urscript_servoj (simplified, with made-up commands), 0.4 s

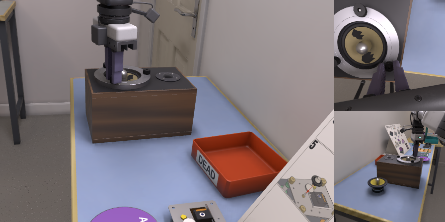R joints -31 105 77 116 71 95 88, 609 -204 156, 1 0 -100, 9 -100 0, 16. Torso joints 597. Base. Camera 323 -873 433, 49 75 -44, 86 -51 8
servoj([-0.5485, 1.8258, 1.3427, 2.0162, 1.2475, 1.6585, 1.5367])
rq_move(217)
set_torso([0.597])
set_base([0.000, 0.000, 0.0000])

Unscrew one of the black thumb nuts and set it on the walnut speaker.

servoj([-0.5677, 1.9065, 1.3905, 2.0150, 1.1961, 1.5818, 0.5969])
rq_move(233)
